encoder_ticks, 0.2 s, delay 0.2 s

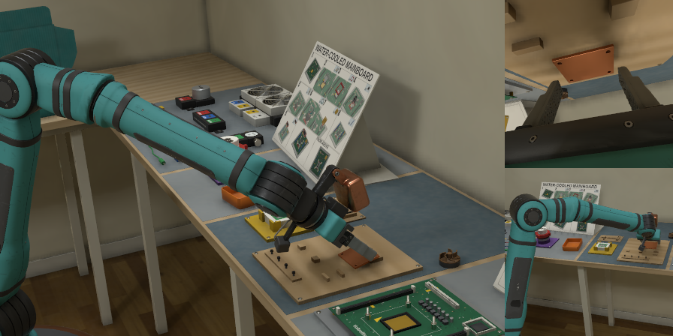R joints -16 14 100 50 42 -76, 823 332 32, 34 63 -70, -87 49 2, 75. Camera 1597 -919 763, -59 73 -35, 79 60 -8
1871,2211,3185,2616,2528,1182,75

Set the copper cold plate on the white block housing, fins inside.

1868,2212,3198,2623,2507,1166,75
